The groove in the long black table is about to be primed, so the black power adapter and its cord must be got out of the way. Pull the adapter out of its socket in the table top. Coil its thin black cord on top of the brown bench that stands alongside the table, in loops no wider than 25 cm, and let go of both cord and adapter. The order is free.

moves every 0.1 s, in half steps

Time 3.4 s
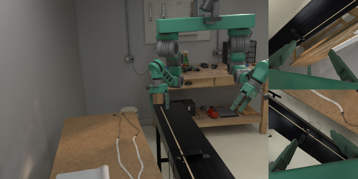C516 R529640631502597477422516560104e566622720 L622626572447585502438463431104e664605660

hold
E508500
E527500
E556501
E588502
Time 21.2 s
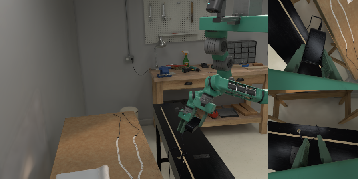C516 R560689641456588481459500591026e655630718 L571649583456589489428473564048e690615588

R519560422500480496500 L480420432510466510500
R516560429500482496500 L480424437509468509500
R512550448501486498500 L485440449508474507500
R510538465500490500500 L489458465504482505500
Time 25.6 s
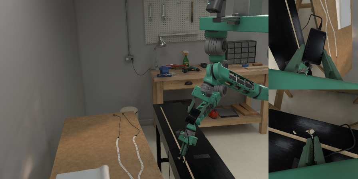C516 R559718619462589475446501584008e640637706 L566629566453587483415461537048e682613588

R499458502493516496500 L495456484501494507500
R493424501489524494500 L492438477501490510500
R486404501488528493500 L493438476501490510500e477498497
R478394499488526496500 L492436477501488510500e472502494
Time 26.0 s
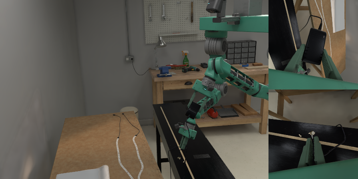C516 R558704619461589475459508591008e642636708 L565619562449584481416456531048e679612587

R469392499488522496500 L490436476501490510500
R462390498489518499500 L491434475501490510500
R459392496488516501500 L493436476503490511500e470494493
R460392494490514501500 L493434476503488511500e465498490
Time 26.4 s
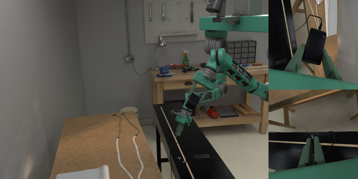C516 R551682619459587473472516595008e641636705 L563606557445581479417450524048e673610586

R457390495490514501500e487502482 L493434476503488511500e467490489
R457390495490514501500e472502467 L491432475503490511500
R459394496490516501500 L493434476503490511500
R457392495490514501500 L493434476503490511500e464490487
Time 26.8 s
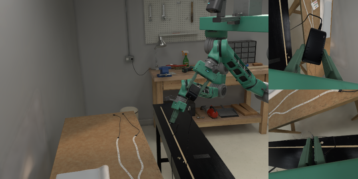C516 R543662618455585471480523595008e636637699 L562594553441577477419444517048e667608584

R457392495488514501500 L492432477502490513500
R457392495488514501500 L492434477502490513500
R459394496488514501500 L493436476503490511500
R459392496488514501500 L493436476503490511500e459482483
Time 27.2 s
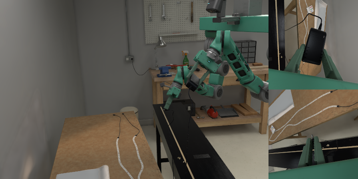C516 R534637617451581468491532594008e626635689 L560578547436572474424436509048e660604581

R459392496488514501500 L492434477503490511500
R459394496488514501500 L492434477503492511500
R459394496488514501500 L494434477503492511500
R459394496488512501500 L494434477505490512500
